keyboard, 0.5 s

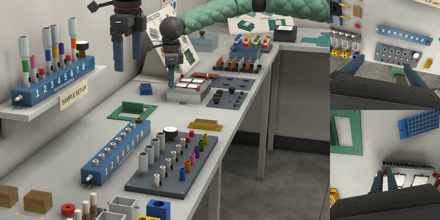R 25 608 2002, 0 100 0, -1 0 100, 13. L -91 349 1339, 0 100 0, 31 0 95, 110. Base. Camera 678, 0 34 94, 100 0 0

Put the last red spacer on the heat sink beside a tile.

R> f8 s1 z10
